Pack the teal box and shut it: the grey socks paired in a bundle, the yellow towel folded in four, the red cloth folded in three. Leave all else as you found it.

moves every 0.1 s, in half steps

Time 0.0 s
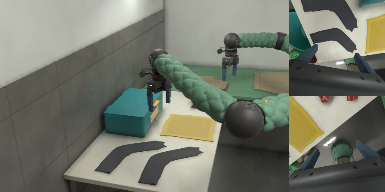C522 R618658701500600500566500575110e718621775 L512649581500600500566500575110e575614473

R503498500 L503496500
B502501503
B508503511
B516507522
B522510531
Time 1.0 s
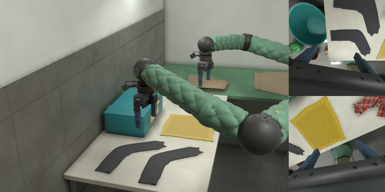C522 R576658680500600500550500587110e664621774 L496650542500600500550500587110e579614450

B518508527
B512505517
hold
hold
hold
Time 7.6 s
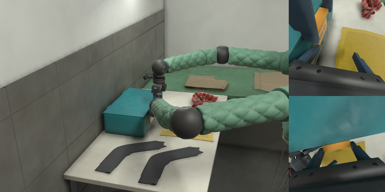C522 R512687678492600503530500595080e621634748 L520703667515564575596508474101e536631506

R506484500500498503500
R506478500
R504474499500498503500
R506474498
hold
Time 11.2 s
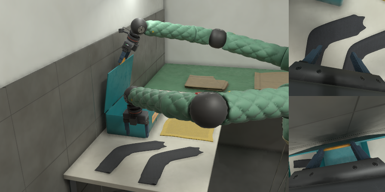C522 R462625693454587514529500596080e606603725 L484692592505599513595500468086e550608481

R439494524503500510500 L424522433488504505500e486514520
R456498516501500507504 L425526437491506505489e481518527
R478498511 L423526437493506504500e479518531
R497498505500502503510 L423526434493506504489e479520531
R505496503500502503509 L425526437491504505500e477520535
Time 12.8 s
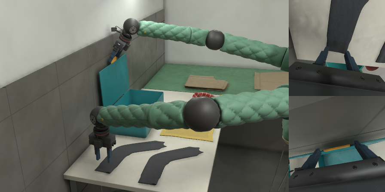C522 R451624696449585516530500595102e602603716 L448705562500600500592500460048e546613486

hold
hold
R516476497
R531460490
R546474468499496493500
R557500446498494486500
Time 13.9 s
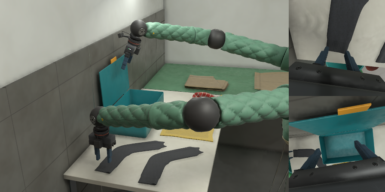C522 R471630674466594510521497598102e604603721 L448705562500600500592500460048e546613486

R557544428496492480500
R557542431496490480500
R555544429496490480500
R554546430496490480500
R552546432494490481497
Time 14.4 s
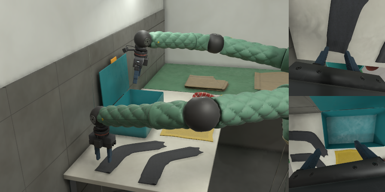C522 R486643654484599505511497599102e601610718 L448705562500600500592500460048e546613486

R549550432494490481500
R549558432496490483494
R542562438497490487500
R539570441497490490491
R534576445498488494500
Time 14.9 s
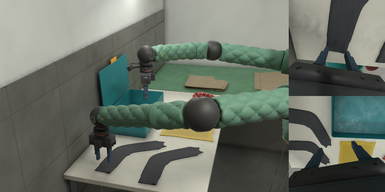C522 R497660636498600501502499600084e598620714 L448705562500600500592500460048e546613487

R531580450499488496489
R525582455499488498500
R522586455499488498490e487566469
R519590455500488500500
R519588455500488500490
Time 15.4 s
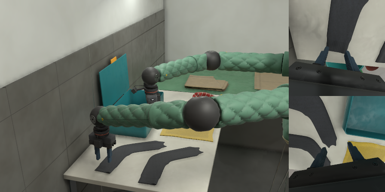C522 R503684622500600500490500599063e596634710 L448705562500600500592500460048e545613487

R520586456500488500500
R519576463500490500495
R517560470498492501500
R513542478498494501500
R507520489500496500500
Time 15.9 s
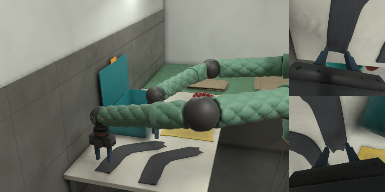C522 R507704613500600500481500598048e595644706 L448705562500600500592500460048e545613487

hold
hold
hold
hold
R503512503 L504512502
R504530502 L504528502
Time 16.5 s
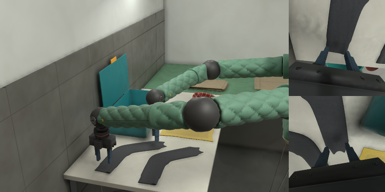C522 R507707613500600500480500598048e595645705 L448707562500600500592500460048e545613487

R504540502 L506540500
R504540502 L506540500500498500500
R504532502 L504532499
R504520502 L503518500
R504508502 L504506502
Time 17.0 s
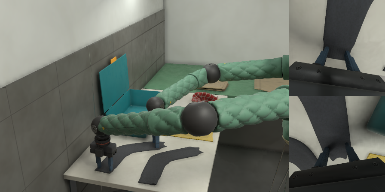C522 R508716613500600500480500598048e595650705 L448716562500600500592500461048e544618488

hold
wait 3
R503502500 L503500500
R503502500500498500490 L503502500500500500490
R503502503500498500490 L501502502500500500490
R503504503500500500490 L500502500500500500490
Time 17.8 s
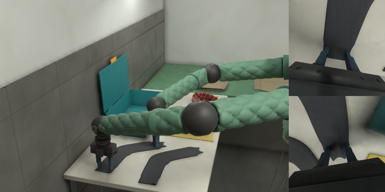C522 R508716613500600500480500598038e595650704 L449716562500600500592500461039e544618488

R501504504500500500490 L498502501500500500490
R502502506500500500490 L498502501500500500490
R502502506500500500490 L500502503500500500490
R502504506500500500490 L501502502499500498490
R501502504500500500490 L501502502500500500490
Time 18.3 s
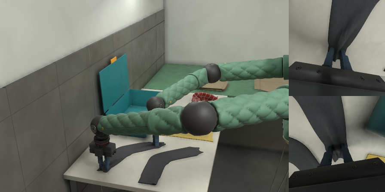C522 R508716614500600500480500598027e596650705 L448716562500600500592500461019e543618489

R501502504500500500490 L500502500500500500491
R503504503500500500491 L500502500500500500491
R504502505500500500491 L501502502498500501495e487508524
R504502505500500500495 L501502502e488508523
L503502500500500500500e488512520
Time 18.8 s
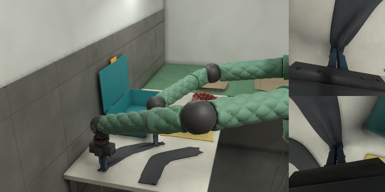C522 R507716614500600499480500598004e596650706 L447716563500600500592500461005e543618490

Le488510520
hold
L502502499500500500490
R503504500502500499490
hold
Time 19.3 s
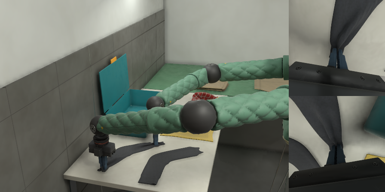C522 R507716615500600500480500598003e596650705 L447716563500600500592500461004e543617490

hold
R505482496 L510482497
R507456489 L516458494
R514428483 L528428492
R524412485498498501500 L543412495500498500500e516476476
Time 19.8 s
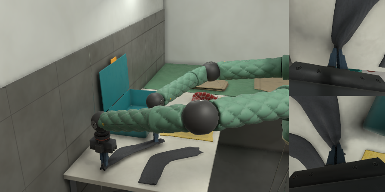C522 R508708612500600500480500598003e595646705 L449709562500600500592500461004e546615485

R538420499498494501500 L562418499500494500500e519472473
R547434512500492500500 L577430508499492498500
R554442520500490500500 L586440511499490498500
R555450519499490498500 L586450508499490498500
R555472500500492497500 L584474497500492497500e522500468
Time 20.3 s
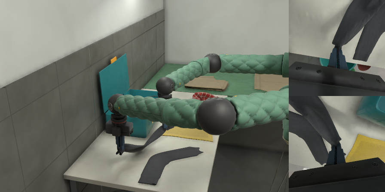C522 R521691615499600499472500596003e599637716 L470691563499600500595500468004e555609472

R556500479502494499500 L574500482502494499500e526512462
R552520466 L561520466e524536461
R550530463 L550532457e524548461
R550536463e496538483 L545534454e525538465
R551534464 L542532456e525526468
